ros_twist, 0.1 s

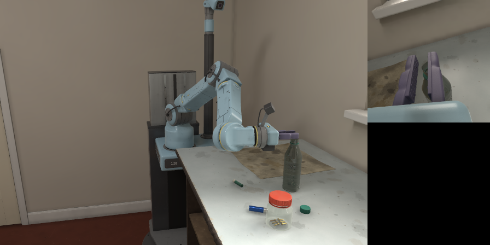R 703 241 1099, 15 99 0, 99 -15 0, 15. Base. Camera 1479 -235 1367, -95 17 -25, 18 98 -1

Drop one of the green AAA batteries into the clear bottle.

twist: {linear: {x: -0.011, y: -0.021, z: 0.038}, angular: {x: -0.24, y: -0.28, z: 0.32}}
gripper: {position: 0.015}
cmd_vel: {linear: {x: 0.000, y: 0.000}, angular: {z: 0.00}}
